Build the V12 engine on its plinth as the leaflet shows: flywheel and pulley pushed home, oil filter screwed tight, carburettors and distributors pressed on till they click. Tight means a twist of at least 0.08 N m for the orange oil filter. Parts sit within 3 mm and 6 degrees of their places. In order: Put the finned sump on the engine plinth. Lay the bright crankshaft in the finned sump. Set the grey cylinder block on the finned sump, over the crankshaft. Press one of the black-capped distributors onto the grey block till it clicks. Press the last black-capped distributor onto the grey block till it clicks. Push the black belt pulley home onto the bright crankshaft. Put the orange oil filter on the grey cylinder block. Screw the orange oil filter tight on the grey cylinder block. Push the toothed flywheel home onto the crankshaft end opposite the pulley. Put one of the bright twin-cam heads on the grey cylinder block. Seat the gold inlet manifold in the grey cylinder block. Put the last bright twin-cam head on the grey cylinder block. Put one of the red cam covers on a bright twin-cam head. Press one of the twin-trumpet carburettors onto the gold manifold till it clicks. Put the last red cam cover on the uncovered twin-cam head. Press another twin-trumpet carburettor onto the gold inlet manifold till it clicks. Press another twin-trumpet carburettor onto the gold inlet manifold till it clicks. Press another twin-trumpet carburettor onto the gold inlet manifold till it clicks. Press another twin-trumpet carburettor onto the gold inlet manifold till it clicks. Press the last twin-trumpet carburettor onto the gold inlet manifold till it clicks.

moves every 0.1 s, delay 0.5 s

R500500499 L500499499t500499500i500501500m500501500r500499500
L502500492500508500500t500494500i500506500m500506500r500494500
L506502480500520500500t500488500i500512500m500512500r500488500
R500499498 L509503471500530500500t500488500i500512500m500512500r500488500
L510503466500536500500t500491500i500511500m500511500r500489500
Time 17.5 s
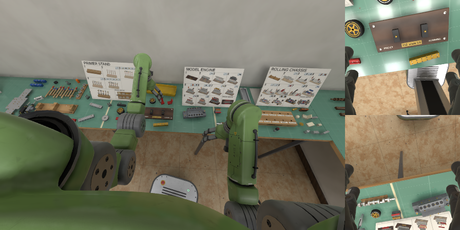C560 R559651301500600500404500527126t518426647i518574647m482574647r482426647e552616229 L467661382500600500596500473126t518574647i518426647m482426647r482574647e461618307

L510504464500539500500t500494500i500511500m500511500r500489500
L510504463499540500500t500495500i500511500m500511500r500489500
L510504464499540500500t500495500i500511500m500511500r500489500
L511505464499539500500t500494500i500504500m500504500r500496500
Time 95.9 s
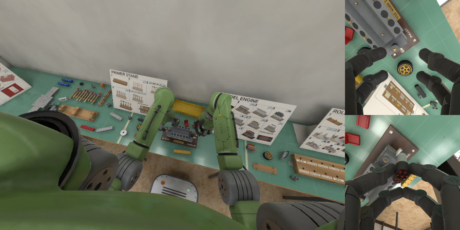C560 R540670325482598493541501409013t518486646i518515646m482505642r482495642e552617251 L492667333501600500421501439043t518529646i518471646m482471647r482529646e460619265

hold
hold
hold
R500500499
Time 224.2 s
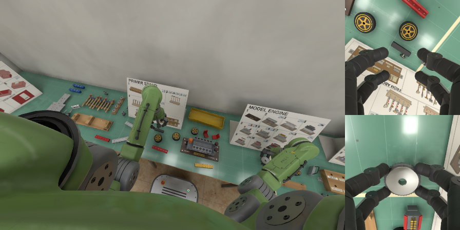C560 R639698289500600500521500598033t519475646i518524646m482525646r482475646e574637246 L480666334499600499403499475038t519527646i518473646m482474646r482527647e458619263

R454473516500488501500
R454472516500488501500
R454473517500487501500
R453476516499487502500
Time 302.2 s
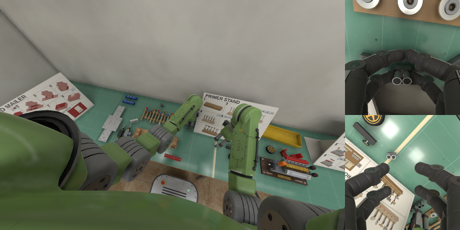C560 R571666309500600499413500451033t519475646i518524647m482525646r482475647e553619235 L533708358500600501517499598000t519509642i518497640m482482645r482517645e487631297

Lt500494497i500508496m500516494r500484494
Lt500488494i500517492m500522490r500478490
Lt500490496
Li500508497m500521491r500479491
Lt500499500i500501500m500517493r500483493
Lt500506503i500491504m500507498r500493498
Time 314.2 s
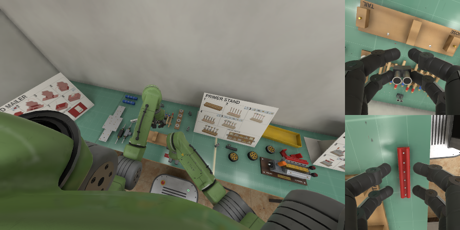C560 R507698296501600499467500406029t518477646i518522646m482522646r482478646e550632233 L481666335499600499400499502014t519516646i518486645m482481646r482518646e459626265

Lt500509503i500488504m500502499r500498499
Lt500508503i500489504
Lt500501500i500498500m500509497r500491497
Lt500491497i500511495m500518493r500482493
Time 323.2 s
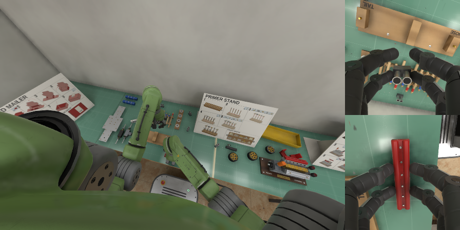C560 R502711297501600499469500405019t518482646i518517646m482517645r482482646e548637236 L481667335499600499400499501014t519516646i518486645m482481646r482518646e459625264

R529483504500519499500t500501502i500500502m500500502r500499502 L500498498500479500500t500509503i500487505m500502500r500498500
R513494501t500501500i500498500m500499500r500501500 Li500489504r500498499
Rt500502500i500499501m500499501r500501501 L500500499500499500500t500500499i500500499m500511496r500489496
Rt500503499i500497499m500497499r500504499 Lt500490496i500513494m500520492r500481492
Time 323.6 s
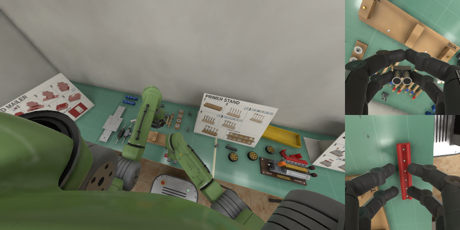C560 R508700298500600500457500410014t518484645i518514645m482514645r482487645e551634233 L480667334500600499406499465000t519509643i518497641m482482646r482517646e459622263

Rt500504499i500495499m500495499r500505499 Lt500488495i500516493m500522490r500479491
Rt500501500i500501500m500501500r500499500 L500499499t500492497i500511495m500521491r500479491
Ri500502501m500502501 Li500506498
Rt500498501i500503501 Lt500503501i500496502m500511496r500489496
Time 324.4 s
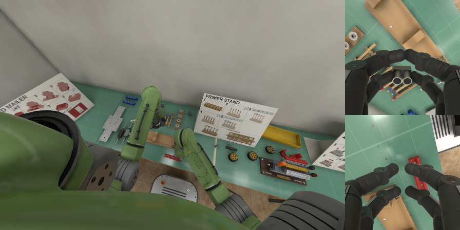C560 R516696299501600499442500418008t518487646i518512646m482512646r482489646e552633231 L480667334500600499414499449000t519508642i518496640m482483646r482517646e459621263

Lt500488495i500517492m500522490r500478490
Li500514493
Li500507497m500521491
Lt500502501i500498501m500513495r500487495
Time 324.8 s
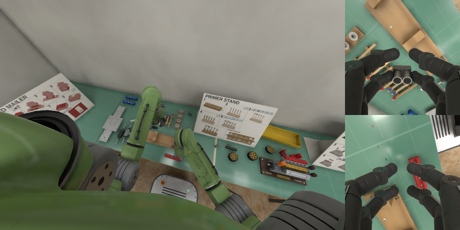C560 R516696299501600499442500418012t518486647i518514647m482514647r482486646e552633231 L480667334500600499414499449014t519517645i518486645m482482646r482519646e459621263

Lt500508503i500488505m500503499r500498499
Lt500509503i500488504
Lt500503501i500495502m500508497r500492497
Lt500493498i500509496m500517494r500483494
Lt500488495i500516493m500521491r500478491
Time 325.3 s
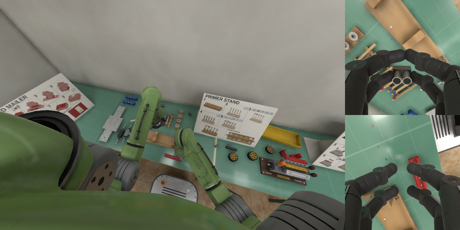C560 R516696299501600499442500418012t518486647i518514647m482514647r482486646e552633231 L480667334500600499414499449000t519509642i518496641m482482646r482517646e459621263

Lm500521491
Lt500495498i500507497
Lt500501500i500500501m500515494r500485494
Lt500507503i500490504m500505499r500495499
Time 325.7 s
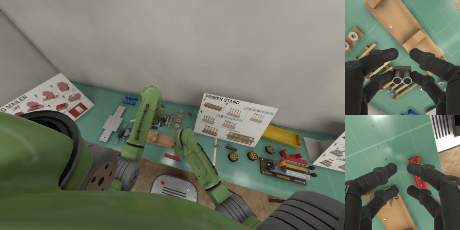C560 R516696299501600499442500418012t518486647i518514647m482514647r482486646e552633231 L480667334500600499414499449013t519516645i518487644m482482646r482518646e459621263

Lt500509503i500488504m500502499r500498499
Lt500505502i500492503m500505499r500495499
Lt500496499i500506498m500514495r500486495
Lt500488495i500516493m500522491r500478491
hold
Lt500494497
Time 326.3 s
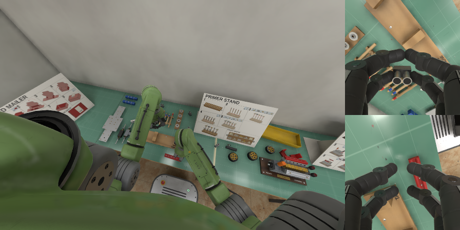C560 R516696299501600499442500418012t518486647i518514647m482514647r482486646e552633231 L480667334500600499414499449004t519512644i518492643m482482646r482518646e459621263

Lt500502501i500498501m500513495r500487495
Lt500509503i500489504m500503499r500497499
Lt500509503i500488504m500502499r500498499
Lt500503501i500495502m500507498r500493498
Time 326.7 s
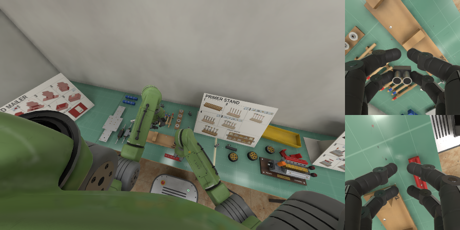C560 R516696299501600499442500418012t518486647i518514647m482514647r482486646e552633231 L480667334500600499414499449001t519511643i518493642m482482646r482518646e459621263

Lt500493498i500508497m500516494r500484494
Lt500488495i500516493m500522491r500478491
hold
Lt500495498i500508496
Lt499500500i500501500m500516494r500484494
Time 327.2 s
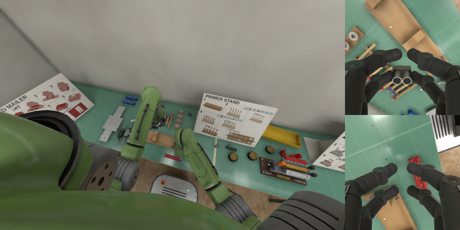C560 R516696299501600499442500418012t518486647i518514647m482514647r482486646e552633231 L480667334500600499414499449013t519516645i518487644m482481646r482518646e459621263

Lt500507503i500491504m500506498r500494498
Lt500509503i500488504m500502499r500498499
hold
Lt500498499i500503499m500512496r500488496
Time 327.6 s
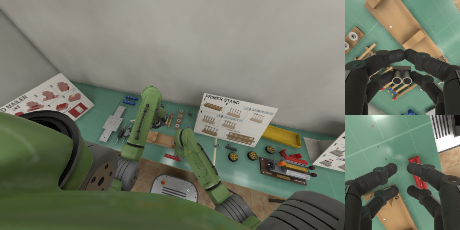C560 R516696299501600499442500418012t518486647i518514647m482514647r482486646e552633231 L480667334500600499414499449000t519508642i518496641m482482646r482517646e459621263

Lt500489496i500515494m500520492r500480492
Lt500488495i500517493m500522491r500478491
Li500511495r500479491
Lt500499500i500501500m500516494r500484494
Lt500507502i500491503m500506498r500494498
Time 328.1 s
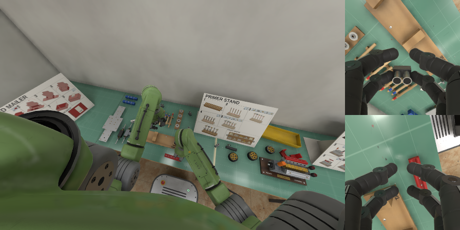C560 R516696299501600499442500418012t518486647i518514647m482514647r482486646e552633231 L480667334500600499414499449015t518517645i518486644m482481646r482518646e459621263

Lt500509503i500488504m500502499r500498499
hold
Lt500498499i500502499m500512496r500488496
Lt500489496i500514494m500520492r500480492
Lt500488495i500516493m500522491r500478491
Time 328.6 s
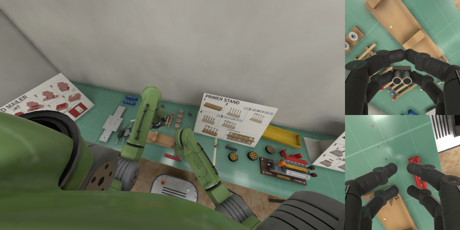C560 R516696299501600499442500418012t518486647i518514647m482514647r482486646e552633231 L480667334500600499414499449000t518510643i518495642m482482646r482518646e459621263

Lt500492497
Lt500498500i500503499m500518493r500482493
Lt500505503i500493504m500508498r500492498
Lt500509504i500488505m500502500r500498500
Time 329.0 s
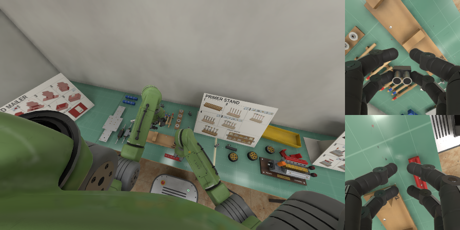C560 R516696299501600499442500418012t518486647i518514647m482514647r482486646e552633231 L480667334500600499414499449010t518515644i518488644m482482646r482518646e459621263

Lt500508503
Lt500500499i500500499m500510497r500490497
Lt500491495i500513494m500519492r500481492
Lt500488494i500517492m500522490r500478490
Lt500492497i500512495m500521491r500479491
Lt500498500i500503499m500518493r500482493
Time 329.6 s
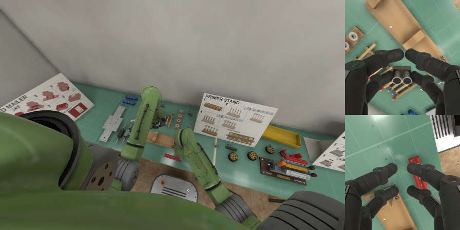C560 R516696299501600499442500418012t518486647i518514647m482514647r482486646e552633231 L480667334500600499414499449009t518514645i518489644m482481646r482518646e459621263

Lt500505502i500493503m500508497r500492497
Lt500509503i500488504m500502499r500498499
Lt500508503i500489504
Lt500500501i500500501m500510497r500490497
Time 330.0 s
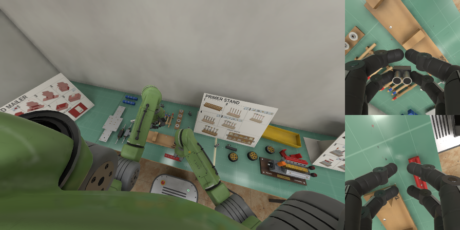C560 R516696299501600499442500418012t518486647i518514647m482514647r482486646e552633231 L480667334500600499414499449000t518509642i518496641m482482646r482517646e459621263

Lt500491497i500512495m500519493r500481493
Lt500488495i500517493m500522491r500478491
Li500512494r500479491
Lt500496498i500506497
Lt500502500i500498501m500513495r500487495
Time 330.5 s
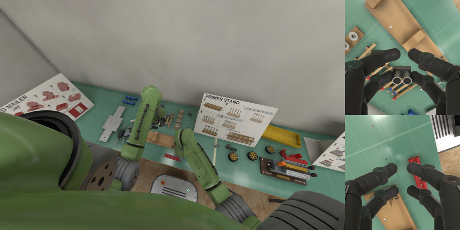C560 R516696299501600499442500418012t518486647i518514647m482514647r482486646e552633231 L480667334500600499414499449013t518516645i518487644m482481646r482518646e459621263

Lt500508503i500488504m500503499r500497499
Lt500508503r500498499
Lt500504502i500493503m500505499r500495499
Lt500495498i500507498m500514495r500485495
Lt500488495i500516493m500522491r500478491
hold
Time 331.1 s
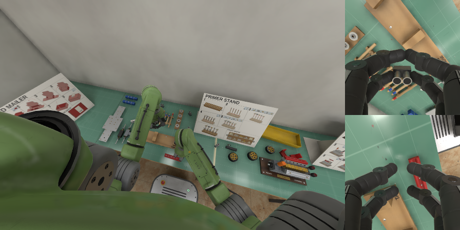C560 R516696299501600499442500418012t518486647i518514647m482514647r482486646e552633231 L480667334500600499414499449000t518509643i518496641m482482646r482517646e459621263

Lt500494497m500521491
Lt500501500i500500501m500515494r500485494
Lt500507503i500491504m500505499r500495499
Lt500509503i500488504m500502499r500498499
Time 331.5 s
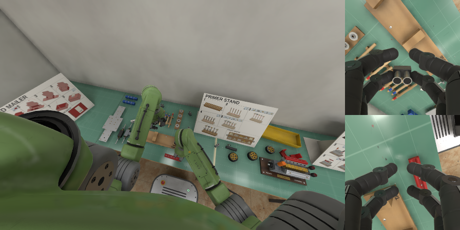C560 R516696299501600499442500418012t518486647i518514647m482514647r482486646e552633231 L480667334500600499414499449011t518515645i518488644m482482646r482518646e459621263

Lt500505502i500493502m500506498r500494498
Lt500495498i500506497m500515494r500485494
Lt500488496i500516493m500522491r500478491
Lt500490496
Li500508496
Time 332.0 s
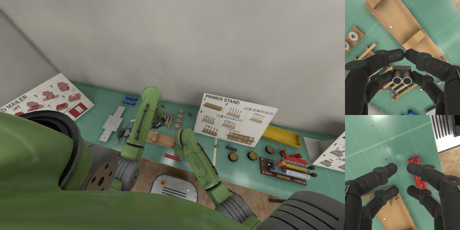C560 R516696299501600499442500418012t518486647i518514647m482514647r482486646e552633231 L480667334500600499414499449003t518512644i518493643m482482646r482518646e459621263

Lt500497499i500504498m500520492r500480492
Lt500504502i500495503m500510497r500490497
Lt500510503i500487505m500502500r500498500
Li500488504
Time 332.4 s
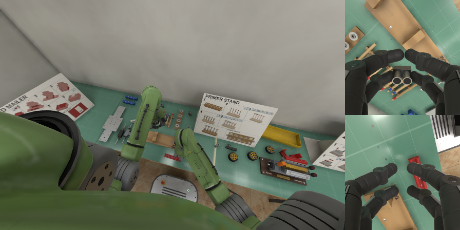C560 R516696299501600499442500418012t518486647i518514647m482514647r482486646e552633231 L480667334500600499414499449000t518508642i518496641m482483645r482517646e459621263

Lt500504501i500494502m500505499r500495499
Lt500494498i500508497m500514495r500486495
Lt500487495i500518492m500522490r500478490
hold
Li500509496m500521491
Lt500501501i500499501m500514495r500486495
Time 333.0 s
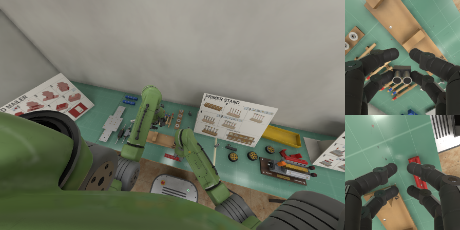C560 R516696299501600499442500418012t518486647i518514647m482514647r482486646e552633231 L480667334500600499414499449015t518517645i518486645m482481646r482519646e459621263

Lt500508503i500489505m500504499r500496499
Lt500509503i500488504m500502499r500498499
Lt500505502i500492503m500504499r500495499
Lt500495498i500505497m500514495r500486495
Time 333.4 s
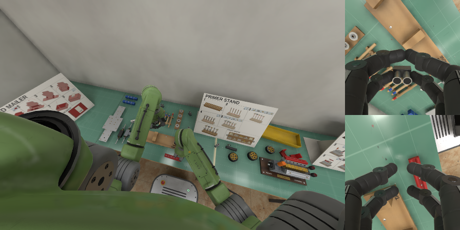C560 R516696299501600499442500418012t518486647i518514647m482514647r482486646e552633231 L480667334500600499414499449000t518509642i518496641m482483646r482517646e459621263

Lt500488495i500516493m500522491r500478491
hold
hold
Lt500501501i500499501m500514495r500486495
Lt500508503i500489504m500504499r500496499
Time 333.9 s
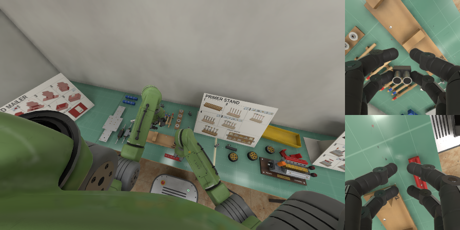C560 R516696299501600499442500418012t518486647i518514647m482514647r482486646e552633231 L480667334500600499414499449012t518515645i518487644m482482646r482518646e459621263

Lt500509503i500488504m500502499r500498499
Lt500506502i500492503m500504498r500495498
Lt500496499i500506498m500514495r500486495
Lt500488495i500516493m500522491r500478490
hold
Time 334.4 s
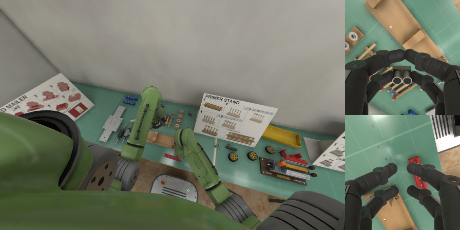C560 R516696299501600499442500418012t518486647i518514647m482514647r482486646e552633231 L480667334500600499414499449000t518510643i518494642m482482646r482518646e459621263

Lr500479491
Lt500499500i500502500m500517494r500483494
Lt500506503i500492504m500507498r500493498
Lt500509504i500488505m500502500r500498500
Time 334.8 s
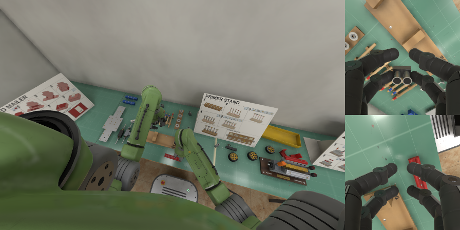C560 R516696299501600499442500418012t518486647i518514647m482514647r482486646e552633231 L480667334500600499414499449002t518511644i518493642m482482646r482518646e459621263

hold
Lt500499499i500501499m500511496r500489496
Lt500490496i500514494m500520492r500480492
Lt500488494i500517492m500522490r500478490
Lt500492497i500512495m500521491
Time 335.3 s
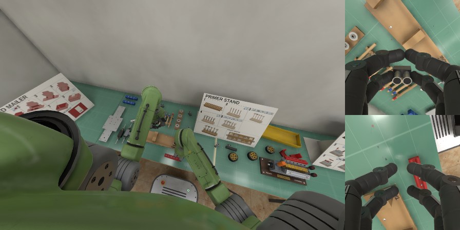C560 R516696299501600499442500418012t518486647i518514647m482514647r482486646e552633231 L480667334500600499414499449002t518511644i518493643m482482646r482518646e459621263

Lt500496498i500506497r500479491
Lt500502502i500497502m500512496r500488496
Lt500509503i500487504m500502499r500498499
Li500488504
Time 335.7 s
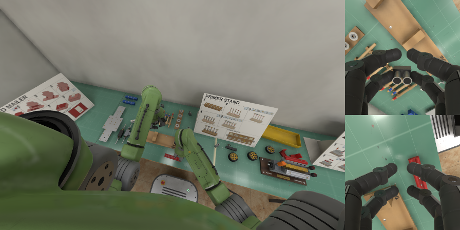C560 R516696299501600499442500418012t518486647i518514647m482514647r482486646e552633231 L480667334500600499414499449000t518509643i518496641m482482646r482517646e459621263

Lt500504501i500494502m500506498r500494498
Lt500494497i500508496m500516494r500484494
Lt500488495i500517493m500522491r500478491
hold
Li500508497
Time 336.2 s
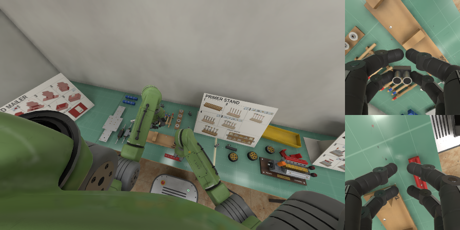C560 R516696299501600499442500418012t518486647i518514647m482514647r482486646e552633231 L480667334500600499414499449011t518515645i518488644m482481646r482518646e459621263

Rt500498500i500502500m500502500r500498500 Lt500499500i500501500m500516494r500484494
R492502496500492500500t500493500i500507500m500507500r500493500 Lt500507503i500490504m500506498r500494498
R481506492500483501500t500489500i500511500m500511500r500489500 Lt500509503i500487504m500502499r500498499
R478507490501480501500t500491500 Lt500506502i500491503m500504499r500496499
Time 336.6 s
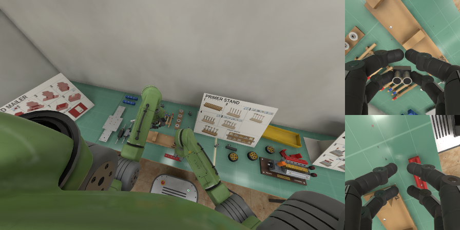C560 R516696299501600499442500418012t518486647i518514647m482514647r482486646e552633231 L480667334500600499414499449000t518509642i518496640m482482646r482517646e459621263

R480506492501481501500 Lt500496498i500504498m500513495r500486495
R488504494500488500500 Lt500488495i500516493m500522491r500478491
R495501497 Lt500489496
Lt500494498i500510496
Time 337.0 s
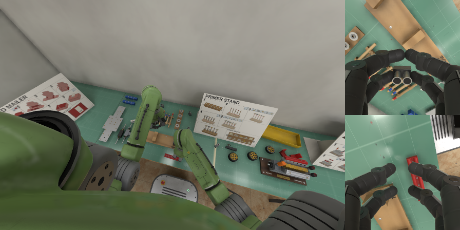C560 R513697298501600499449500414019t518482647i518517647m482517647r482483646e551633232 L480667334500600499414499449003t518512644i518493642m482482646r482518646e459621263

R500499499500500501500 Lt500501501i500499501m500514495r500486495
Lt500508503i500490504m500504499r500496499
R501500499 Lt500509503i500488504m500502499r500498499
Lt500505502i500493503m500505499r500495499
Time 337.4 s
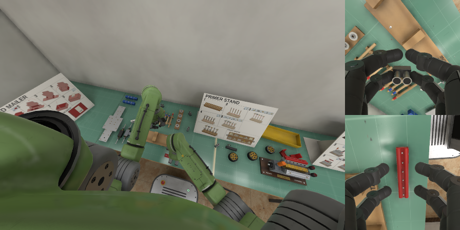C560 R506699295501600500470500405034t518475647i518525647m482525647r482475646e551634233 L480667334500600499414499449000t518509642i518495641m482482646r482517646e459621263

Lt500495499i500506498m500515495r500486495
Lt500488495i500516493m500522491r500478491
hold
hold
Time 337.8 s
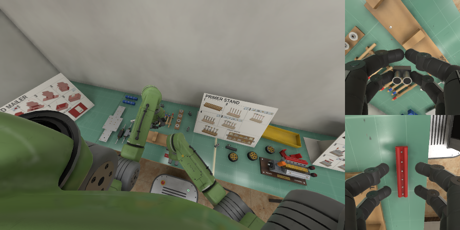C560 R506699295500600500470500405034t518475647i518525647m482525647r482475646e551634232 L480667334500600499414499449009t518514645i518490643m482481646r482518646e459621263

Lt500502501i500498501m500513495r500487495
Lt500509503i500488504m500503499r500497499
Lt500509503m500502499
Lt500502501i500497502m500509497r500491497
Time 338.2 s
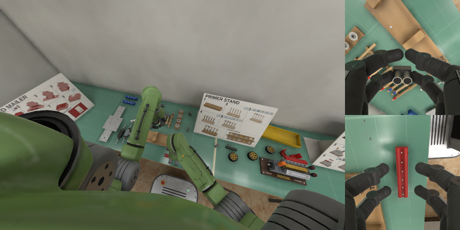C560 R506699295500600500470500405034t518475647i518525647m482525647r482475646e551634232 L480667334500600499414499449000t518509643i518496641m482483646r482518646e459621263

Lt500492497i500510496m500518493r500482493
Lt500488495i500516493m500522491r500478491
hold
Lt500496498i500507497r500479491
Lt500503502i500496502m500511496r500489496
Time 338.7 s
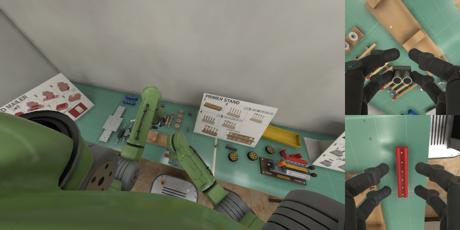C560 R506699295500600500470500405034t518475647i518525647m482525647r482475646e551634232 L480667334500600499414499449013t518516645i518487644m482481646r482518646e459621263

Lt500509504i500488505m500502500r500498500
Lr500498499
Lt500502500i500497501m500509497r500491497
Lt500492496i500511495m500518492r500482492
Lt500488494i500517492m500522490r500478490
Lt500491496i500513494m500521491r500479491
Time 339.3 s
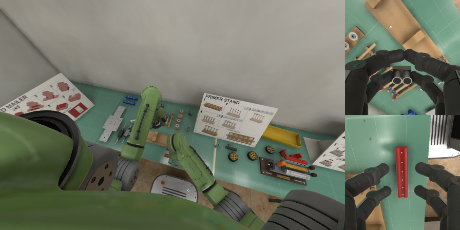C560 R506699295500600500470500405034t518475647i518525647m482525647r482475646e551634232 L480667334500600499414499449000t518510643i518495641m482482646r482518646e459621263

Lt500496498i500506497
Lt500503502i500496502m500511496r500489496
Lt500509504i500488505m500502500r500498500
hold
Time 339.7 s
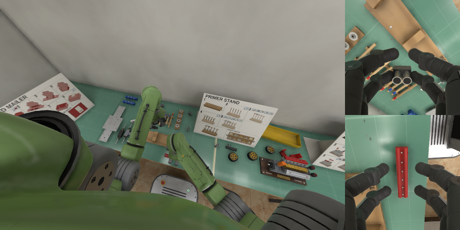C560 R506699295500600500470500405034t518475647i518525647m482525647r482475646e551634232 L480667334500600499414499449002t518511643i518493642m482482646r482518646e459621263

Lt500503501i500496502m500507498r500493498
Lt500493497i500509496m500516494r500484494
Lt500488495i500517492m500522490r500478490
Li500514493m500521491
Lt500495498i500507496r500479491
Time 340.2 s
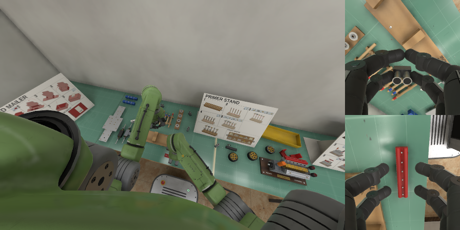C560 R506699295500600500470500405034t518475647i518525647m482525647r482475646e551634232 L480667334500600499414499449007t518514644i518490643m482482646r482518646e459621263

Lt500502501i500497502m500512496r500488496
Lt500509504i500488505m500502500r500498500
R498503500 Lt500509503
R493512502 Lt500503501i500496501m500508497r500492497
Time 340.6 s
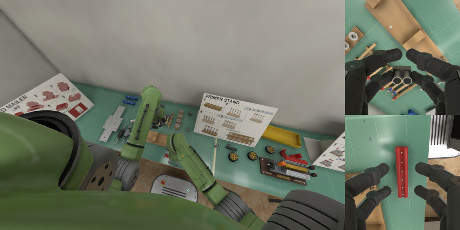C560 R506699295500600500470500405034t518475647i518525647m482525647r482475646e551634232 L480667334500600499414499449000t518509642i518496641m482483646r482517646e459621263

R489520503 Lt500492497i500510496m500517493r500483493
R490521502 Lt500488494i500516492m500522490r500478490
R494518501 Lt500491496i500513494m500521491r500479491
R498515500 Li500507497
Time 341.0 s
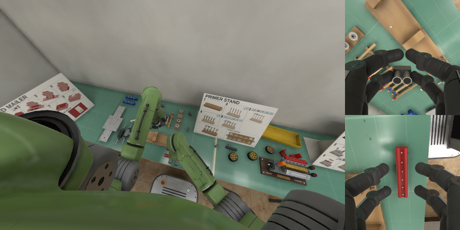C560 R506700296500600500470500405034t518475647i518525647m482525647r482475646e551634233 L480667334500600499414499449011t518515645i518488644m482481646r482518646e459621263

R500513499 Lt500501501i500500501m500515495r500485495
Lt500507503i500490504m500505499r500495499
R500501499 Lt500508503i500488504m500502499r500498499
Li500491503m500504499r500496499
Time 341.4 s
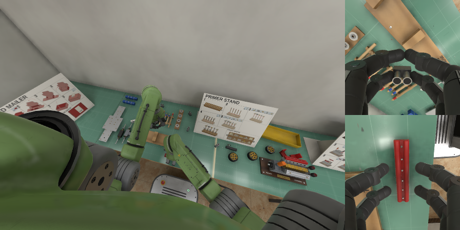C560 R503707297500600499470500405034t518475647i518525647m482525647r482475646e549636235 L480667334500600499414499449000t518508642i518496641m482483646r482517646e459621263

Lt500497498i500504498m500513495r500487495
Lt500489495i500515493m500521491r500479491
Lt500489495i500516493m500522491r500478491
Li500510495m500521491r500479491
